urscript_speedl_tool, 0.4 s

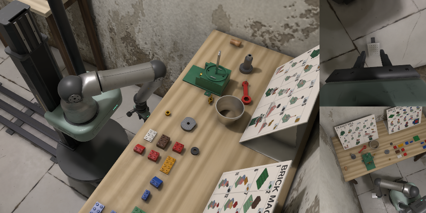R -153 1591 1026, 0 100 0, -66 0 75, 43. Camera 1765, -2 82 58, 100 3 0

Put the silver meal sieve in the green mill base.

speedl(in_tool([0.000, 0.000, 0.079, 0.00, 0.00, 0.00]), a=5)
rq_move(156)
